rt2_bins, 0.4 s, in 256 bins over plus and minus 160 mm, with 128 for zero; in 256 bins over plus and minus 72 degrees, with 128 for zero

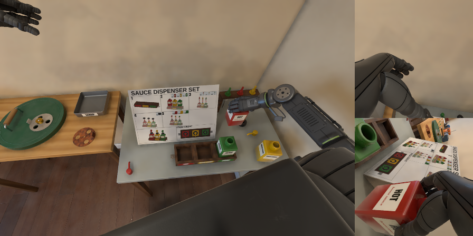R 424 -442 196, 41 -13 -90, 28 96 -1, 67, tips 13 2 105, 18 82 106, 4 80 105, -10 80 102, -23 80 90. L 561 142 611, 7 -81 -58, -99 -11 2, 81, tips 13 10 103, 18 -89 104, 3 -89 105, -11 -90 102, -24 -88 86. Base. Head -20 56. Camera 120 -26 767, 52 -19 -83, -34 -94 0

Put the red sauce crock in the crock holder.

0 116 187 151 128 128 128 90 128 128 128 128 128 128 128 128 128 128 128 128 128 128 128 128 128 128 128 128 128 0 128 128 128 128 128 128 128 128 128 128 128 128 128 128 128 128 128 128 128 128
